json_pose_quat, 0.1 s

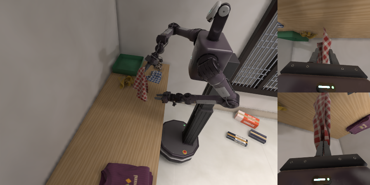R 484 5 429, 47 48 -74, -67 74 6, 3. L 346 71 205, 86 -28 -42, 31 95 0, 34. Base. Camera 339 985 1145, 13 -70 -70, -98 -21 2
{"right": {"position": [0.484, 0.005, 0.429], "rotation": [0.328, -0.323, 0.875, 0.153], "gripper": 0.003}, "left": {"position": [0.346, 0.071, 0.205], "rotation": [0.530, 0.136, 0.833, -0.084], "gripper": 0.034}, "base": [0.000, 0.000, 0.000]}

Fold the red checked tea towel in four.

{"right": {"position": [0.485, 0.004, 0.429], "gripper": 0.000}, "left": {"position": [0.363, 0.050, 0.202], "rotation": [0.550, 0.113, 0.825, -0.071], "gripper": 0.031}}
